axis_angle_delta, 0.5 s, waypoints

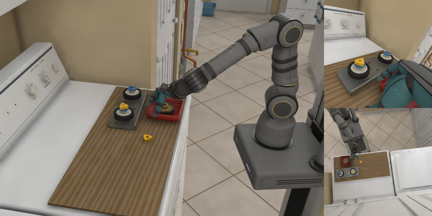R 505 -17 108, 50 9 -86, 19 -98 1, 41, tips 13 3 105, 12 75 105, 5 37 63. Camera 571 1026 782, -8 -84 -54, -100 8 2

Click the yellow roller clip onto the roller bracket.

position: -1.3 4.4 -3.1; rotation: 0.12 0.34 0.93 2.7; gripper: 4.1; thumb: 0.0 0.0 0.0; index: 0.0 0.0 0.0; middle: 0.0 0.0 0.0
